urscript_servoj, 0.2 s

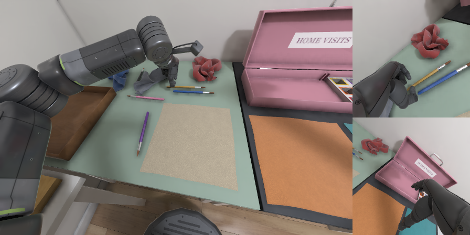R joints 140 69 -75 109 -90 98 -140, 503 -332 972, 0 0 -100, 100 0 0, 96, tips 15 -12 123, 21 106 124, 4 106 125, -13 107 122, -28 104 102. L joints 120 33 -86 92 65 -80 62, 670 125 812, 0 0 -100, -100 -4 0, 10, tips 17 -29 107, 18 -65 108, 7 -44 74, -10 -40 66, -22 -39 59. Torso joints 73. Base. Head 12 32. Camera 263 17 1114, 59 17 -79, 19 -98 -7
servoj([2.4402, 1.2077, -1.3077, 1.9092, -1.5759, 1.7087, -2.4461]) # right
rq_move(0) # right
set_thumb([0.015, -0.012, 0.123]) # right
set_index([0.021, 0.106, 0.124]) # right
set_middle([0.004, 0.106, 0.125]) # right
set_ring([-0.013, 0.107, 0.122]) # right
set_little([-0.028, 0.104, 0.102]) # right
servoj([2.0860, 0.5764, -1.5068, 1.6047, 1.1287, -1.3993, 1.0902]) # left
rq_move(228) # left
set_thumb([0.017, -0.029, 0.107]) # left
set_index([0.018, -0.065, 0.108]) # left
set_middle([0.007, -0.044, 0.074]) # left
set_ring([-0.010, -0.040, 0.066]) # left
set_little([-0.022, -0.039, 0.059]) # left
set_torso([0.073])
set_base([0.000, 0.000, 0.0000])
set_head([0.2021, 0.5502])

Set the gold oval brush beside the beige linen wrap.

servoj([2.0641, 0.6124, -1.5084, 1.6047, 1.1167, -1.3750, 1.0662]) # left
set_index([0.017, -0.065, 0.108]) # left
set_middle([0.006, -0.044, 0.074]) # left
set_base([0.000, 0.000, 0.0003])
